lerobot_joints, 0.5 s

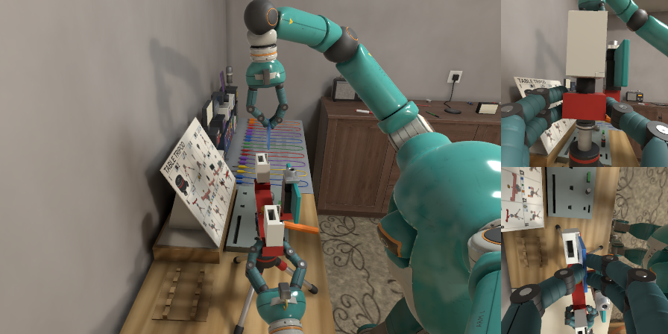R joints 157 54 -104 74 -43 106 43, 464 -122 461, -11 -1 -99, -99 -12 11, 0, tips 0 -7 144, 12 7 146, -12 7 146. L joints 96 84 -110 115 54 64 110, 442 125 276, 18 -92 34, -98 -19 0, 35, tips 0 27 145, 12 -26 146, -12 -25 146. Torso joints 419. Base. Camera 453 655 747, 6 -88 -47, -100 -8 1
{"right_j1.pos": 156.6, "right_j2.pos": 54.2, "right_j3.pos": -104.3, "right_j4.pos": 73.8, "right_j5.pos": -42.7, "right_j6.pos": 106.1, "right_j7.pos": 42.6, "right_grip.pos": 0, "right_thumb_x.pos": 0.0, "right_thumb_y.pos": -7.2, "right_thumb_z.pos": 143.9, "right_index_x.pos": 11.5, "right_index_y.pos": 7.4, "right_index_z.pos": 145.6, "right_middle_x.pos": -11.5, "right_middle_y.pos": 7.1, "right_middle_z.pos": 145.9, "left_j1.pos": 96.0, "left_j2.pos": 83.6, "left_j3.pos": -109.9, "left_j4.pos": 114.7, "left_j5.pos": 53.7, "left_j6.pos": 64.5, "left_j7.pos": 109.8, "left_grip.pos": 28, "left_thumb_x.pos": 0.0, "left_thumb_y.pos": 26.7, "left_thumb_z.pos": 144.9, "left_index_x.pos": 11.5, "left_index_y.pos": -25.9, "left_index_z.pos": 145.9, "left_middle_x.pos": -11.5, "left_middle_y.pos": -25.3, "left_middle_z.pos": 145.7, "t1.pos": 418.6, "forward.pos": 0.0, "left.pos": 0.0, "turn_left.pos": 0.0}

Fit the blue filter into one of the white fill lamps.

{"right_j1.pos": 155.3, "right_j2.pos": 55.1, "right_j3.pos": -104.2, "right_j4.pos": 77.3, "right_j5.pos": -43.2, "right_j6.pos": 103.1, "right_j7.pos": 44.0, "right_grip.pos": 0, "right_thumb_x.pos": 0.0, "right_thumb_y.pos": 22.2, "right_thumb_z.pos": 123.5, "right_index_x.pos": 11.5, "right_index_y.pos": -17.6, "right_index_z.pos": 131.6, "right_middle_x.pos": -11.5, "right_middle_y.pos": -18.9, "right_middle_z.pos": 130.5, "left_j1.pos": 96.0, "left_j2.pos": 83.6, "left_j3.pos": -109.9, "left_j4.pos": 114.9, "left_j5.pos": 54.0, "left_j6.pos": 64.2, "left_j7.pos": 109.8, "left_grip.pos": 16, "left_thumb_x.pos": 0.0, "left_thumb_y.pos": -8.2, "left_thumb_z.pos": 129.0, "left_index_x.pos": 11.5, "left_index_y.pos": 1.1, "left_index_z.pos": 135.9, "left_middle_x.pos": -11.5, "left_middle_y.pos": 3.7, "left_middle_z.pos": 132.9, "t1.pos": 418.6, "forward.pos": 0.0, "left.pos": -0.1, "turn_left.pos": 0.0}
